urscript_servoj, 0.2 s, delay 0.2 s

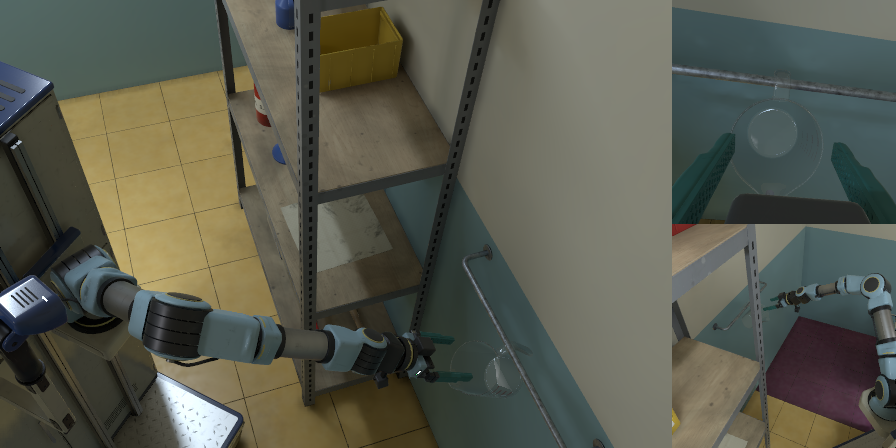R joints 111 54 48 87 23 2 -73, 386 -881 1089, 57 -63 -52, -72 -69 6, 80. Torso joints 740. Camera -356 -928 2403, 56 26 -79, 45 -89 3
servoj([1.9338, 0.9416, 0.8403, 1.5220, 0.3981, 0.0435, -1.2692])
rq_move(0)
set_torso([0.740])

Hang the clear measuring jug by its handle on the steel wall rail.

halt
